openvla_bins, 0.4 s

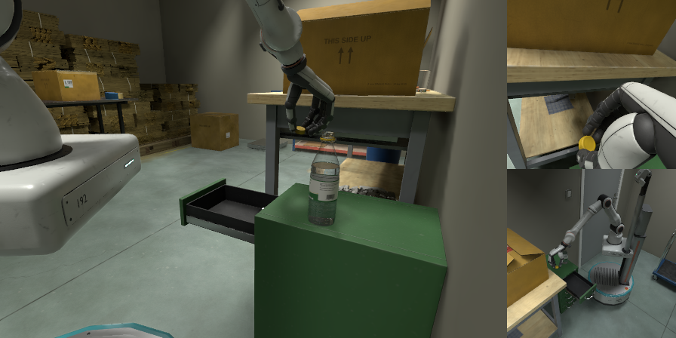R 145 -134 836, -13 81 57, 93 -10 36, 23, tips 22 42 176, 30 87 178, 5 87 178, -18 83 172, -39 85 155. Camera 931, 0 -96 -29

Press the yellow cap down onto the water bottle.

122 122 120 123 125 132 16 128 127 128 128 128 128 128 128 128 128 128 128 128 128 128
